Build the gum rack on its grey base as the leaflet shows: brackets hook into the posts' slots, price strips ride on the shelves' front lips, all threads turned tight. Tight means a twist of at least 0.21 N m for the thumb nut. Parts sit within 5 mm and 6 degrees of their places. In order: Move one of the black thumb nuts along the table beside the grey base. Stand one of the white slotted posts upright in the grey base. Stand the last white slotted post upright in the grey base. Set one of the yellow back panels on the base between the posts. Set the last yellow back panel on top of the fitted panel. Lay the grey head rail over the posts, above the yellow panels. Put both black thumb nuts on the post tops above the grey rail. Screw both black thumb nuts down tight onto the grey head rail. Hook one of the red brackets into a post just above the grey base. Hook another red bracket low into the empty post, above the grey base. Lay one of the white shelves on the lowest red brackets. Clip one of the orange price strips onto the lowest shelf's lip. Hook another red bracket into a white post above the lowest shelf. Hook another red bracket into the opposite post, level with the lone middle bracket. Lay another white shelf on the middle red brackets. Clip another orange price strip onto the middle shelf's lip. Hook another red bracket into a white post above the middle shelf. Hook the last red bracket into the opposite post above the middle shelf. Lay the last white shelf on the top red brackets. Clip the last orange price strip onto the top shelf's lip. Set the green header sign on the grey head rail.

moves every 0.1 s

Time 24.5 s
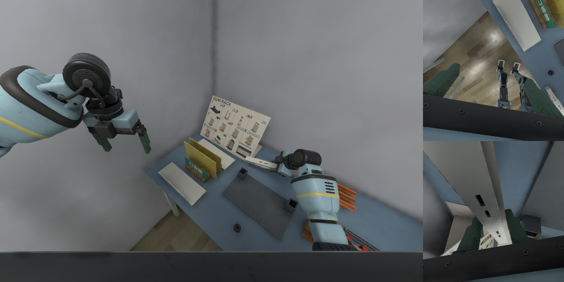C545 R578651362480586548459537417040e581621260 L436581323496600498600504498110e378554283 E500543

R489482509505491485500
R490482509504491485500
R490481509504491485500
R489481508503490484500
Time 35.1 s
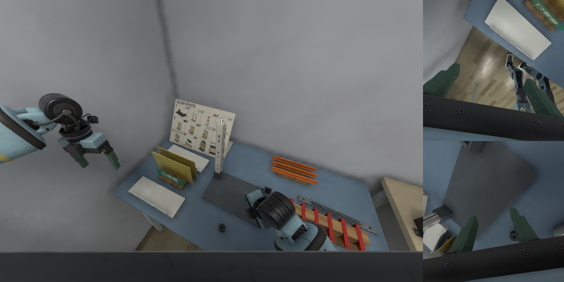C544 R539650308493592538536538415056e587628230 L402604324502599488600497493110e364554264 E500543

B512505423
B511505424
B511505426
B510504431
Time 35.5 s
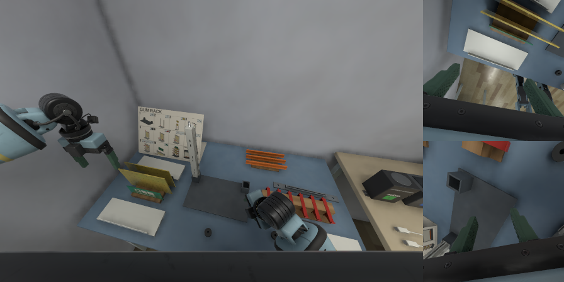C545 R539650307493592538536538415056e587628230 L402604324502599488600497493110e364554264 E500543

B509503438
B508503446
B507503456
B505503467
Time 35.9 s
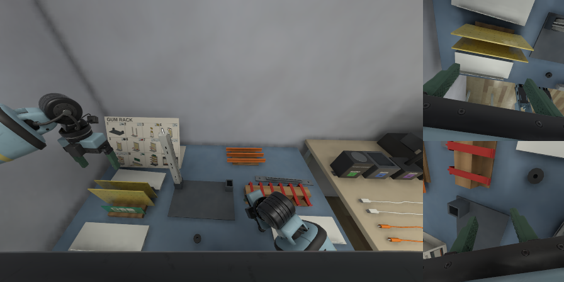C545 R539650307493592538536538415056e587628230 L402604324502599488600497493110e363554264 E500543

B503502479
L500500500 B501500491
hold
hold
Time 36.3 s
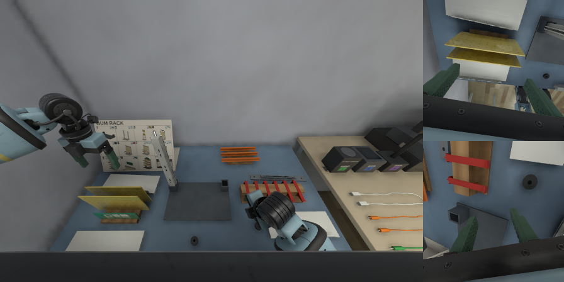C545 R539650307493592538536538415056e587628230 L402604324502599488600497493110e363554264 E500543

hold
hold
hold
hold
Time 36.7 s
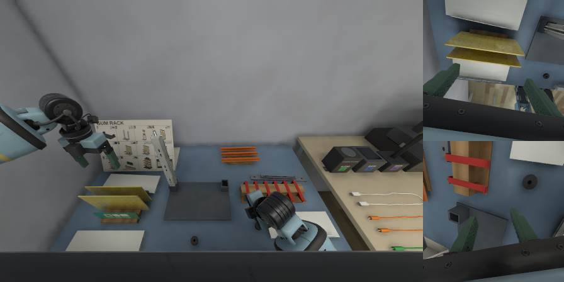C545 R539650307493592538536538415056e587628230 L402604324502599488600497493110e364554264 E500543

R500504491498501504500
R500509482495503508500
R500509475493504511500
R500505472492505513500
